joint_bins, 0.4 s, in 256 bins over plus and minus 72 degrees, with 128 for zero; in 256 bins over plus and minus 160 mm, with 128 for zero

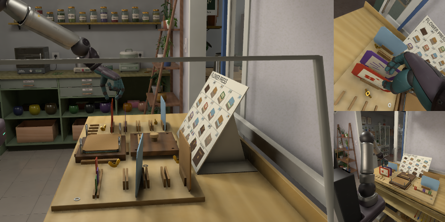R joints -39 23 -6 96 -32 33 56, 539 268 159, 0 0 -100, 100 1 0, 24, tips 15 27 125, 24 67 126, 6 66 125, -10 40 66, -22 39 59. Torso joints 697. Base. Camera 616 -1172 427, 10 97 -23, 99 -11 -1

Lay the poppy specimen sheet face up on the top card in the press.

126 131 126 131 125 123 133 22 128 136 128 128 122 128 128 122 128 128 128 128 128 128 128 128 128 128 128
